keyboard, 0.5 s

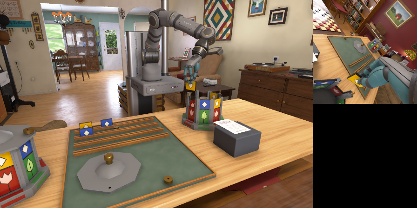R 151 162 800, -2 100 0, -80 -2 -59, 1, tips 12 31 105, 18 42 105, 3 46 105. Base. Camera 381, -1 32 95, 100 2 0

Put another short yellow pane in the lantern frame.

> d4 f13 w1 e1 x1 thumb 1 1 0
